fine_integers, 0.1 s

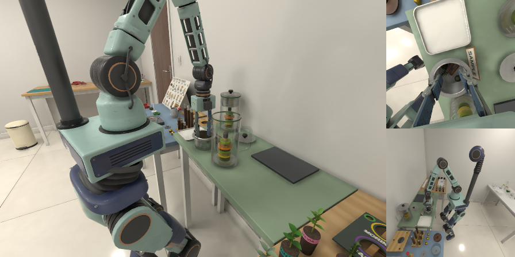R 390 -9 851, 0 0 -100, 94 -34 0, 49. Base. Camera -177 -501 1205, 65 64 -40, 69 -72 -3
39033,-895,85054,25684,18029,45,4942,0,0,0

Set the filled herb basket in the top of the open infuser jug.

39030,-893,85054,25672,18027,70,4939,1,-2,0
